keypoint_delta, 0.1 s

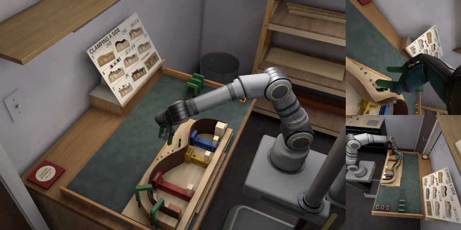R -20 878 835, 19 96 18, -69 0 73, 39, tips 13 5 105, 13 75 105, 5 38 53. Base. Camera 1105, 0 69 72, 100 -1 0

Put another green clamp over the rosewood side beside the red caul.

R488507457490501510513501489t502528496i502472496m500500500 B500500500
